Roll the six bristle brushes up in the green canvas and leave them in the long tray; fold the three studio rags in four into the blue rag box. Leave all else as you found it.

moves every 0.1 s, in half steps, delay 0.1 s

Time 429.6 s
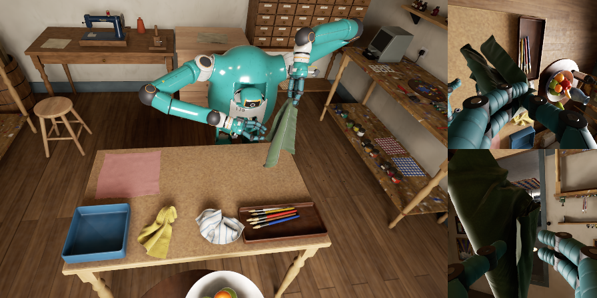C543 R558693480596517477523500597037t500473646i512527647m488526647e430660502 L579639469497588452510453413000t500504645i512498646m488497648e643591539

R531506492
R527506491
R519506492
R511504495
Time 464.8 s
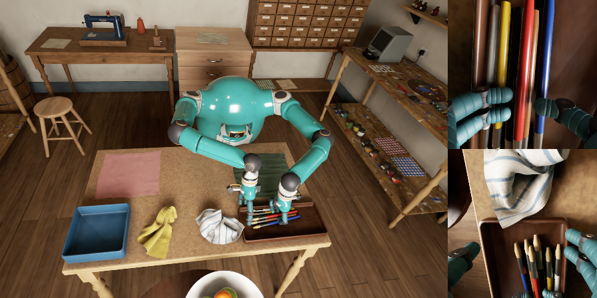C543 R537727399502597476489524596101t500441645i512558646m488558646e468665446 L573744406500600500524500403021t500520629i512482630m488481631e620682464

Lt500497500i500504500m500505500
Lt500497500i500505500m500505500
Lt500497500m500505500
Lt500501500i500505500m500500501
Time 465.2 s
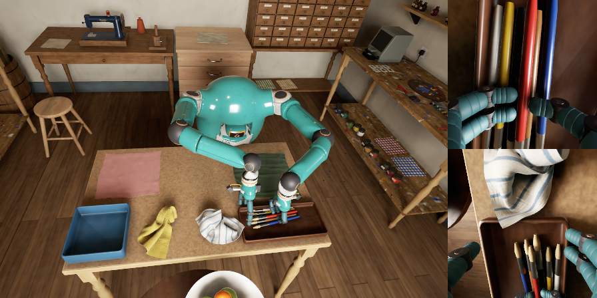C543 R537727399502597476489524596101t500441645i512558646m488558646e468665446 L573744406500600500524500403011t500515630i512487630m488487630e621682464

Lt500499499i500500499m500501500
Lt500497498i500501499m500502499
Li500500499
Lt500496498i500502500
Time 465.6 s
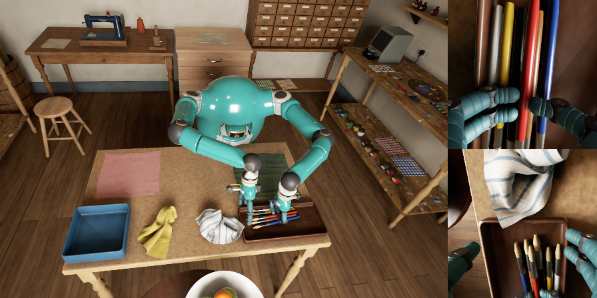C543 R537727399502597476489524596101t500441645i512558646m488558646e468665446 L573744406500600500524500403010t500515630i512489630m488488631e621682464

Lm500503499
hold
Li500502499
hold
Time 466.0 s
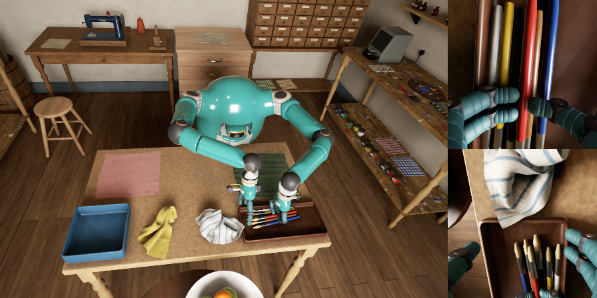C543 R537727399502597476489524596101t500441645i512558646m488558646e468665446 L573744406500600500524500403009t500515629i512489630m488488630e621682464

hold
hold
hold
L500494500
L500486500
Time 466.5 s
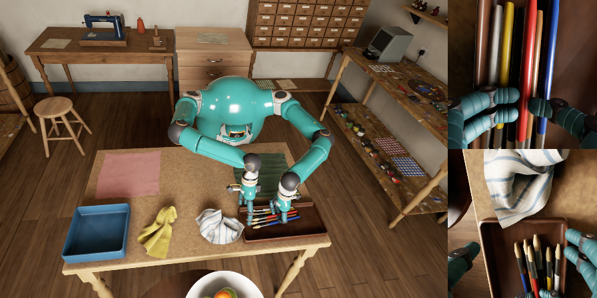C543 R537727399502597476489524596101t500441645i512558646m488558646e468665446 L573744406500600500524500403009t500515629i512489630m488488630e621682464

L498480500
L498480500
L500482500
L502482500
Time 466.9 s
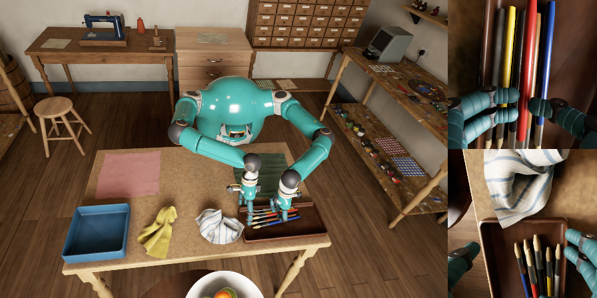C543 R537727399502597476489524596101t500441645i512558646m488558646e468665446 L573740406500600500524500403009t500515629i512489630m488488630e621681464

L500480500
L500482500
L500490500
hold
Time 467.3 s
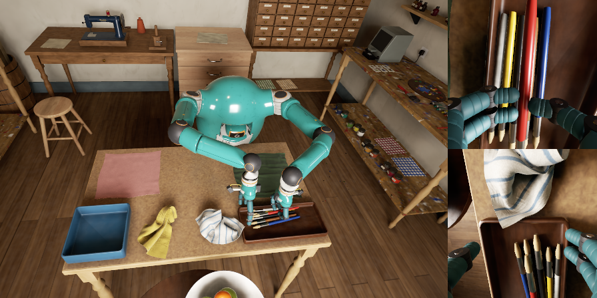C543 R537727399502597476489524596101t500441645i512558646m488558646e468665446 L573736406500600500524500403009t500515629i512489630m488488630e621679464

L500500500
hold
L500500502
L499498510
L499496520
L498496530500502500500
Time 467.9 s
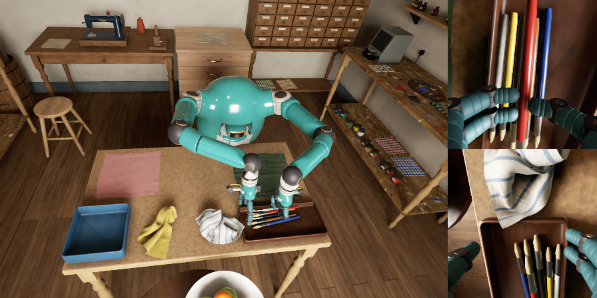C543 R537727398502597476489524596101t500441645i512558646m488558646e468665446 L573736407500600500524500403009t500515629i512489630m488488630e621678465

L497496536
L497496538502502500500
L497496540
L499500542500502500500e524490515
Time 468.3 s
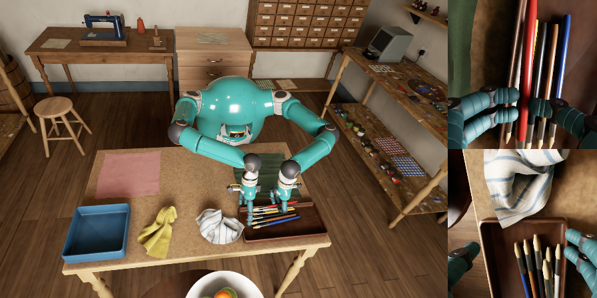C543 R537727399502597476489524596101t500441645i512558646m488558646e468665446 L572735414500600500523500403009t500515629i512489630m488488630e626678467

L498502546
L497504552500504500500
L497506558
L496506560
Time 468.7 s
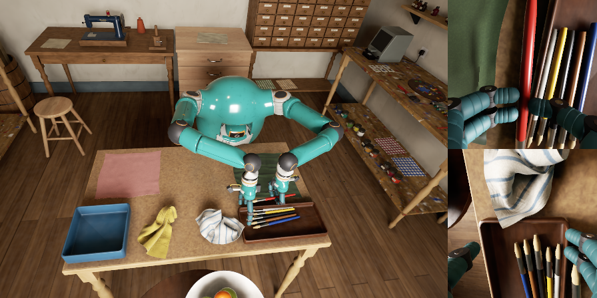C543 R537727399502597476489524596101t500441645i512558646m488558646e468665446 L572736425500600500521499402009t500515629i512489630m488488630e632676470

L496508562502502500500
L498510562502504500500
L498512560
L497512556500502500500
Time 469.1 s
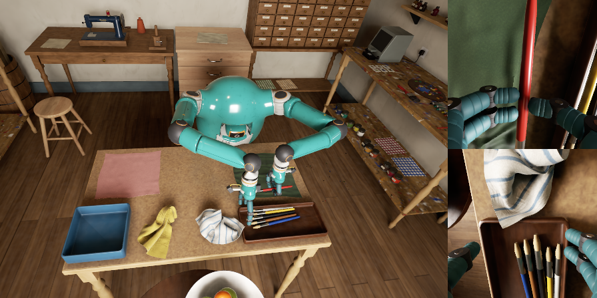C543 R537727399502597476489524596101t500441645i512558646m488558646e468665446 L572737438500600500519500402009t500515629i512489630m488488630e637676474

L497512552500502500500
L498512548
L499514540502502500500e511498509
L498514534
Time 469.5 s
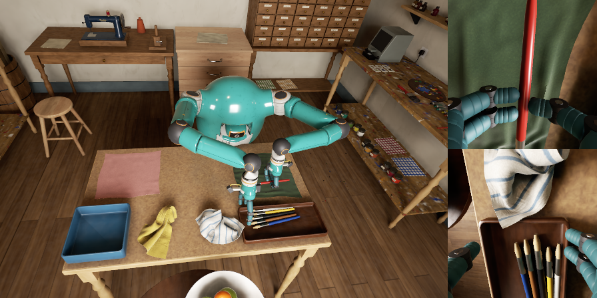C543 R537727399502597476489524596101t500441645i512558646m488558646e468665446 L571740450500600499518499402009t500515629i512489630m488488630e641677477

L496514528
L499516526
L499518524500502500500
L499518522
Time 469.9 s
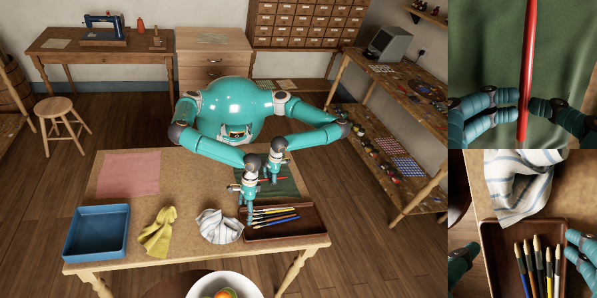C543 R537727399502597476489524596101t500441645i512558646m488558646e468665446 L571743456500600500517500402009t500515629i512489630m488488630e642677478

L498518518
L498514514
L498510512
L499506506
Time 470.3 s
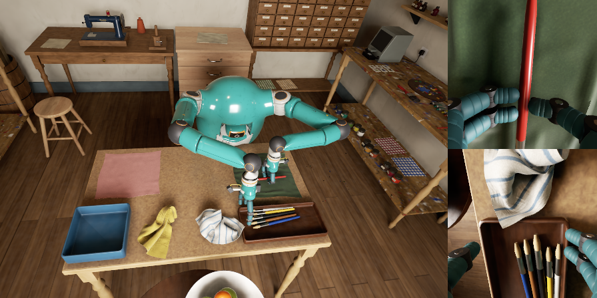C543 R537727399502597476489524596101t500441645i512558646m488558646e468665446 L571747461500600500516500401009t500515629i512489630m488488630e643679479

hold
hold
hold
Lt500499499i500501500m500502499
Lt500500501i500501500m500501500
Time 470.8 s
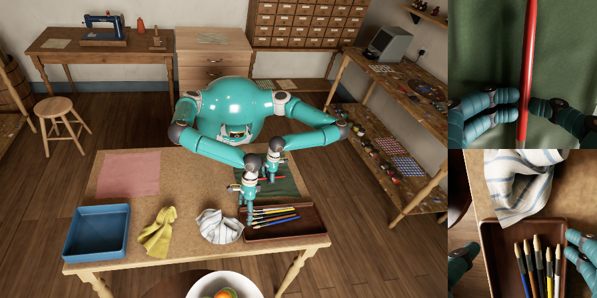C543 R537727399502597476489524596101t500441645i512558646m488558646e468665446 L571748461500600500516500401009t500515629i512489630m488488630e643680479

Lt500502500i500498500m500498500
Lt500503500i500497500m500497500
Lt500504500i500495500m500495500
Lt500504500i500495500m500495500
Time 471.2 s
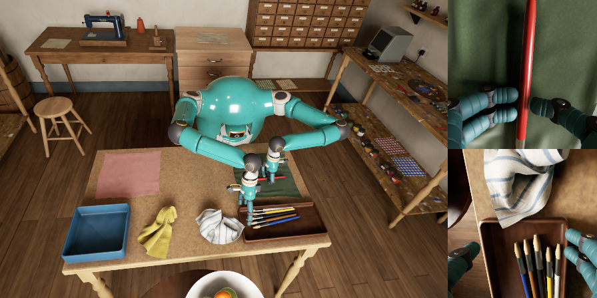C543 R537727399502597476489524596101t500441645i512558646m488558646e468665446 L571748461500600500516500401015t500518630i512486630m488486631e643680479

Lt500502500i500496500m500496500
Li500497500
hold
Lm500499500
hold
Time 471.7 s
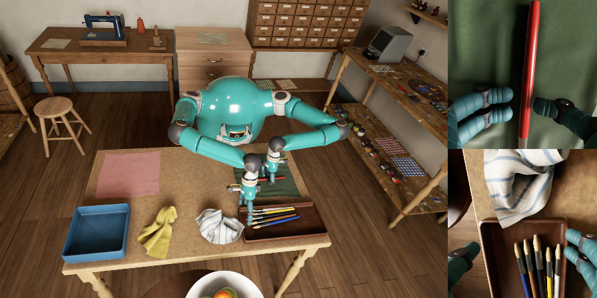C543 R537727399502597476489524596101t500441645i512558646m488558646e468665446 L571748461500600500516500401021t500520630i512482630m488482631e643680479

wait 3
L502492500
L502484500
L500478500
L498476500
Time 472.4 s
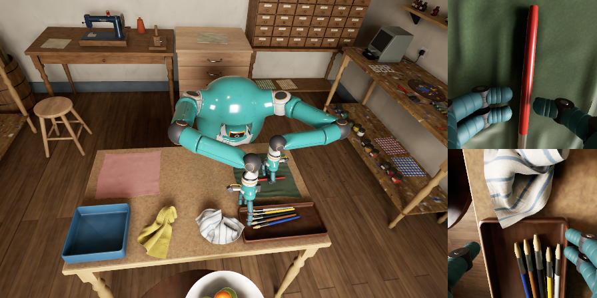C543 R537727399502597476489524596101t500441645i512558646m488558646e468665446 L571745461500600500516500401021t500520630i512482630m488482631e643679479

L498476498
L501478496
L504480488
L505482476
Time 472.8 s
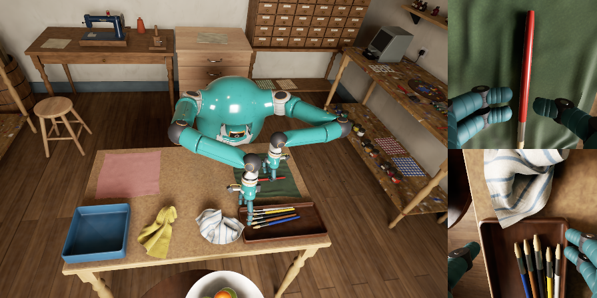C543 R537727399502597476489524596101t500441645i512558646m488558646e468665446 L571740461500600500516500401021t500520630i512482630m488482631e643676479

L505484460500498500500
L507486446500496500500e491492493
L511486433500496500500e489494491
L512486427500496500500e487496488
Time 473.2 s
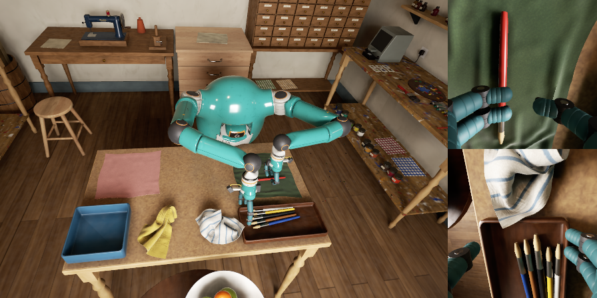C543 R537727399502597476489524596101t500441645i512558646m488558646e468665446 L572737451500600500518500402021t500520630i512482630m488482631e642675479

L512490423500494500500e482502484
L512490423e480498483
L511494429498496500500
L510496435498496500500
